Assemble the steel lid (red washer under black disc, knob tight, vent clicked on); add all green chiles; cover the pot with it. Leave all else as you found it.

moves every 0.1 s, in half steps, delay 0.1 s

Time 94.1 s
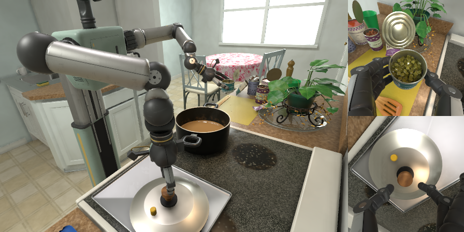C527 R486610358500600500472500596049t500466645i523602629m500533647r477601631e416515373 L563591515582554483480500402062t500542645i523464647m500462647r477466647e499523602

L435482402501514502500e541482405
L435484402500514500500e535486401
L435484402500514500500e531490397
L436490404500516500500e526492396
L435496402500516500500e517494396
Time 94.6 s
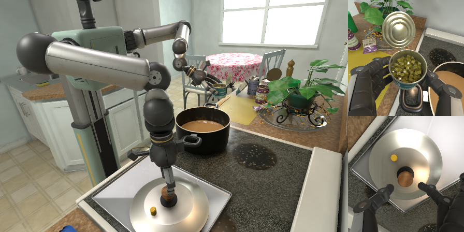C527 R486610358500600500472500596049t500466645i523602629m500533647r477601631e416516373 L546587487579555472466500406062t500542645i523464647m500462647r477466647e509520578

L433500403500518500500e512498398
L433500403498516501500e501476393
L436502404493512503500e493468390
L440502404485504506500e485474393
L451508419471488513500e481488403
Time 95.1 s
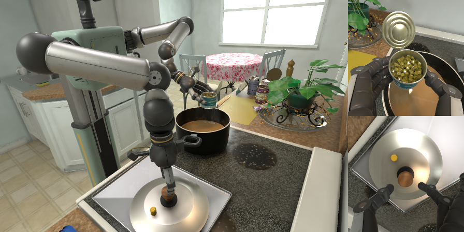C527 R486610358500600500472500596049t500466645i523602629m500533647r477601631e416515373 L529588460574554460454496411062t500542645i523464647m500462647r477466647e510515548

L464510433458476519500e480496415
L471510440454470520500e473490420
L474510446453468523500e469490420
L478508451452468521500e474504437
L482508455450470520500e478512446
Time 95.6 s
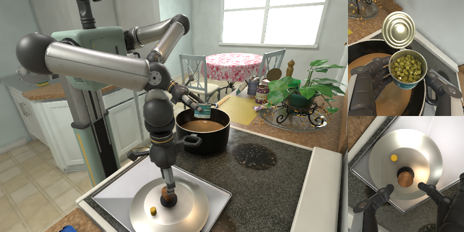C527 R486610358500600500472500596049t500466645i523602629m500533647r477601631e416516373 L520591441574551456480455413062t500542645i523464647m500462647r477466647e503512523

L491510469450472520500e488518468
L500508480450472520500
L505508487449472518500
L507506490448474516500
L504504494447476515500
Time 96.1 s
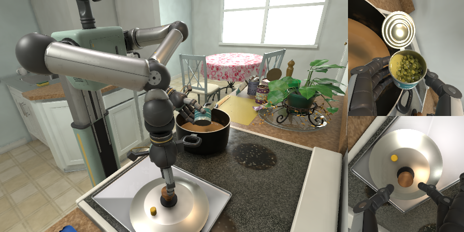C527 R486610358500600500472500596049t500466645i523602629m500533647r477601631e416516373 L520594433577544454512419443062t500542645i523464647m500462647r477466647e501519515

L504500500447476513500e512564517
L505500507444478512500
L506498513443482510500e515548535
L505494517442484506500e513530534
L503490521442484506500e508510523
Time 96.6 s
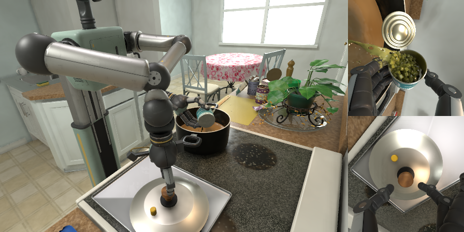C527 R486610358500600500472500596049t500466645i523602629m500533647r477601631e416516373 L522594433582528451530405495062t500542645i523464647m500462647r477466647e504535521

L499482522442488508500e506486513
L497476523440492509500
L500470524443492510500
L502466523447494513500
L501468522454496514500
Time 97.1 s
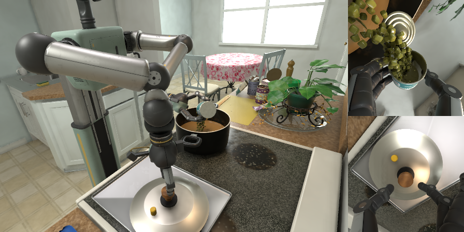C527 R486610358500600500472500596049t500466645i523602629m500533647r477601631e416515373 L523589439586509450536419547062t500542645i523464647m500462647r477466647e507535527

L501472517464498512500
L499484512481500506500
L497492503494500501500
hold
hold
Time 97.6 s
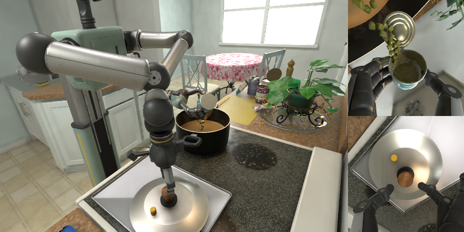C527 R486610358500600500472500596049t500466645i523602629m500533647r477601631e416515373 L524584441586503449540435564062t500542645i523464647m500462647r477466647e508530530

hold
hold
hold
L498500505
hold
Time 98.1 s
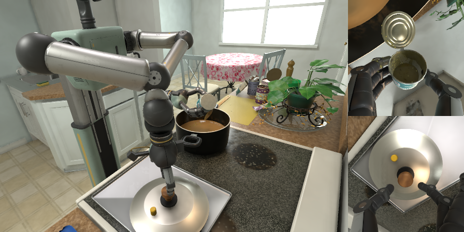C527 R486610358500600500472500596049t500466645i523602629m500533647r477601631e416515373 L524584441586503449540434564062t500542645i523464647m500462647r477466647e508531529

hold
L500498504
hold
hold
hold
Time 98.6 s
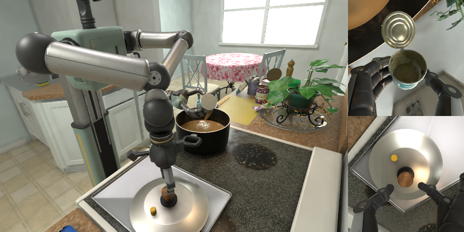C527 R486610358500600500472500596049t500466645i523602629m500533647r477601631e416515373 L524584441586503449540434564062t500542645i523464647m500462647r477466647e508530530

hold
L497474503486500508500
L497456503474498516500
L499480503479498512500
L499512503
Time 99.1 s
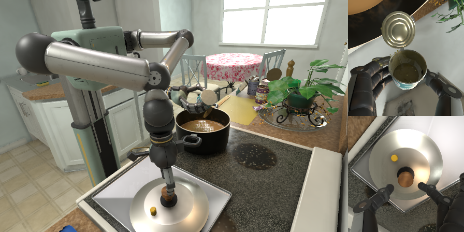C527 R486610358500600500472500596049t500466645i523602629m500533647r477601631e416515373 L524579441586504450544445571062t500542645i523464647m500462647r477466647e509530533

L499502503
L498480501
L497492503
L498518505
L498518505
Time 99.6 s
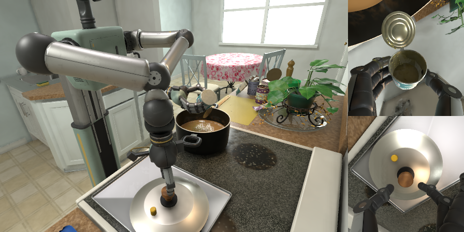C527 R486610358500600500472500596049t500466645i523602629m500533647r477601631e416515373 L524580441586504450544446572062t500542645i523464647m500462647r477466647e509529532

L499506503
hold
hold
L497498503
hold
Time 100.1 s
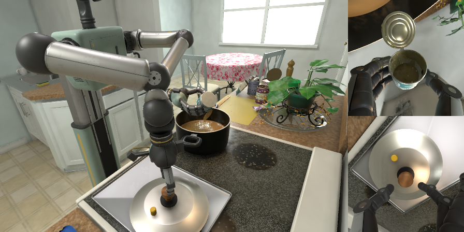C527 R486610358500600500472500596049t500466645i523602629m500533647r477601631e416515373 L524582441586503450544446572062t500542645i523464647m500462647r477466647e508529531

hold
hold
L499474503486500508500
L499456503474500516500
L498480505479500512500
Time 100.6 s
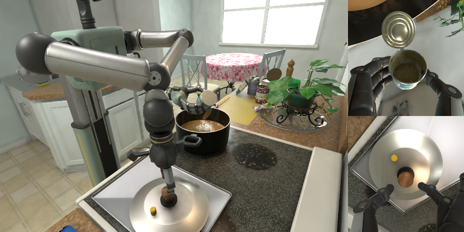C527 R486610358500600500472500596049t500466645i523602629m500533647r477601631e416515373 L524579441586504449546453575062t500542645i523464647m500462647r477466647e508529532

L498512505
L498500501
L498480501
L497494503
L498520505
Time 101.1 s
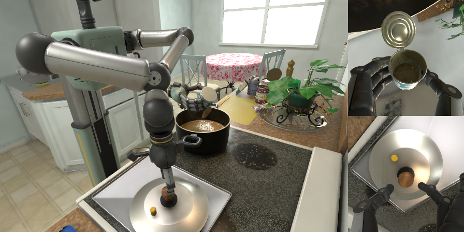C527 R486610358500600500472500596049t500466645i523602629m500533647r477601631e416515373 L524577441586503449548460578062t500542645i523464647m500462647r477466647e509527534

L499520503
hold
hold
hold
hold
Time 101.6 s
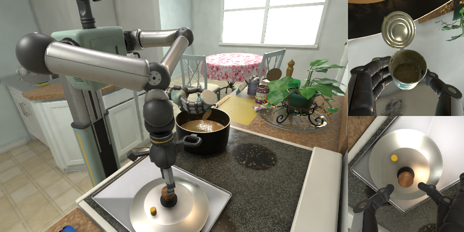C527 R486610358500600500472500596049t500466645i523602629m500533647r477601631e416515373 L524580441586503449548459578062t500542645i523464647m500462647r477466647e508527532

hold
hold
hold
hold
hold
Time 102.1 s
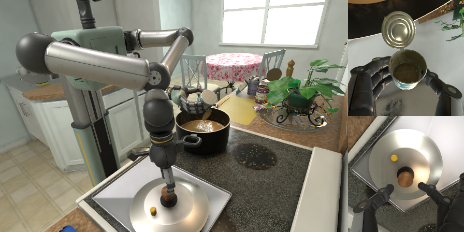C527 R486610358500600500472500596049t500466645i523602629m500533647r477601631e416515373 L524580441586503449548459578062t500542645i523464647m500462647r477466647e508527532

hold
hold
hold
hold
hold
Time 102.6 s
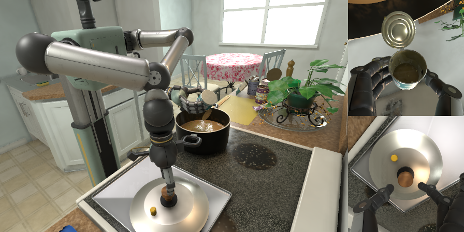C527 R486610358500600500472500596049t500466645i523602629m500533647r477601631e416515373 L524580441586503449548459578062t500542645i523464647m500462647r477466647e508527532

hold
hold
hold
hold
hold
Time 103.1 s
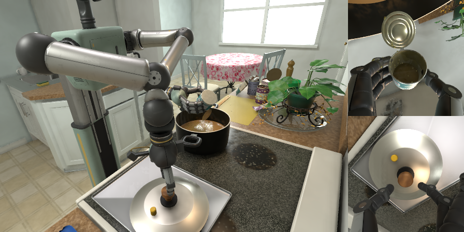C527 R486610358500600500472500596049t500466645i523602629m500533647r477601631e416515373 L524580441586503449548459578062t500542645i523464647m500462647r477466647e508527532

hold
hold
hold
hold
hold
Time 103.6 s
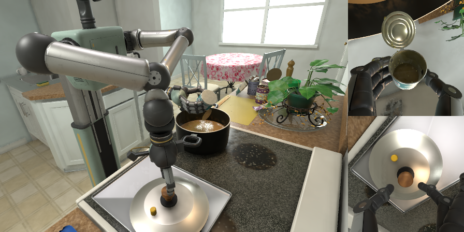C527 R486610358500600500472500596049t500466645i523602629m500533647r477601631e416515373 L524580441586503449548459578062t500542645i523464647m500462647r477466647e508527532

hold
hold
hold
hold
hold
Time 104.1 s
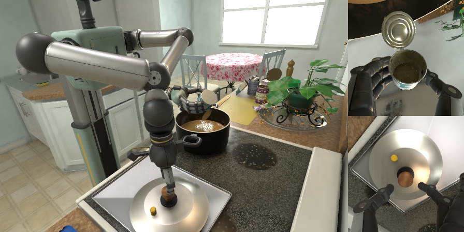C527 R486610358500600500472500596049t500466645i523602629m500533647r477601631e416515373 L524580441586503449548459578062t500542645i523464647m500462647r477466647e508527532

hold
hold
hold
hold
L497510499520500491500
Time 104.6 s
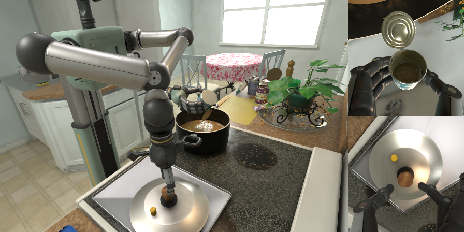C527 R486610358500600500472500596049t500466645i523602629m500533647r477601631e416515373 L524580441586503449548459578062t500542645i523464647m500462647r477466647e508527532

L496524495544502481500
L496534491564506472500
L495532485578508468500
L495522478586512471500
L493508475589514478500
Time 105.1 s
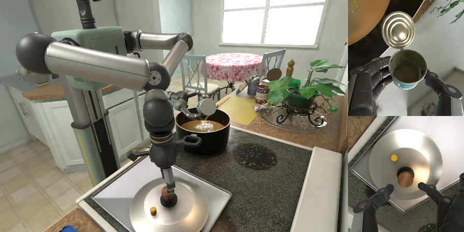C527 R486610358500600500472500596049t500466645i523602629m500533647r477601631e416515373 L523588438585511449536417542062t500542645i523464647m500462647r477466647e507533529

L490498478589518483500
L488496483588522485500
L485494491585528484500e490468463
L482494499585534480500e487398451
L482492514583538474500e479352452
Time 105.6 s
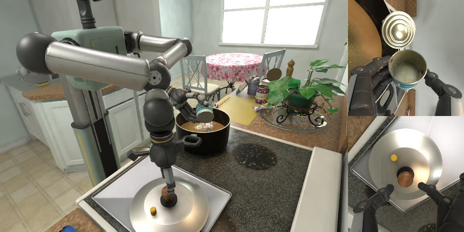C527 R486610358500600500472500596049t500466645i523602629m500533647r477601631e416515373 L521589433579539452520410460062t500542645i523464647m500462647r477466647e505539525

L487494530580540473500e464336463
L501494552577542472500e470362496
L516494572575544471500e492414536
L529496586572546470500e513448569
L540498596570544469500e517456582
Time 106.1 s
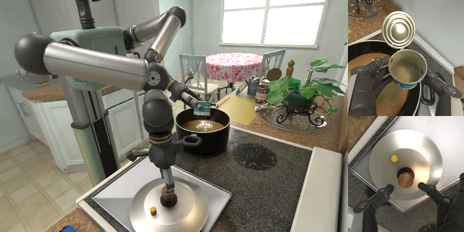C527 R485610358500600500472500596049t500466645i523602629m500533647r477601631e416516373 L521588445574551456473462411062t500542645i523464647m500462647r477466647e500503521

L549496605553528477500e515464589
L556494613533512485500e522490608
L564494614516496493500e527514621
L569496616506484499500e527538630
L568498614500480500500e517546632
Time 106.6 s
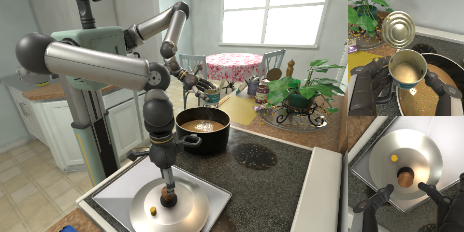C527 R486610358500600500472500596049t500466645i523602629m500533647r477601631e416516373 L537587474576554465458500409062t500542645i523464647m500462647r477466647e505497548

L571500615500480500500e504550634
L570506613500482500500e494556630
L567512612499482498500e481564631
L567516612499484498500e470556620
L570518613500484500500e462556611
